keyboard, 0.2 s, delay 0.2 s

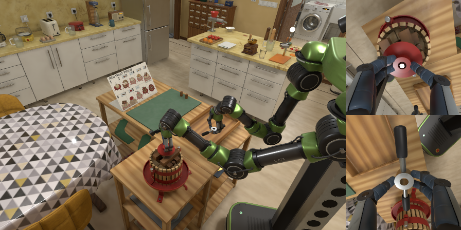R 269 868 1015, 0 100 0, 54 0 -84, 28, tips 0 -23 146, 12 23 146, -12 22 146. L -15 817 813, 1 100 -2, -31 2 95, 28, tips 0 22 145, 12 -23 147, -12 -23 147. Base. Camera 1844, 1 60 80, 100 -2 0

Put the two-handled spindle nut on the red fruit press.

R> x15 L> f4 x14
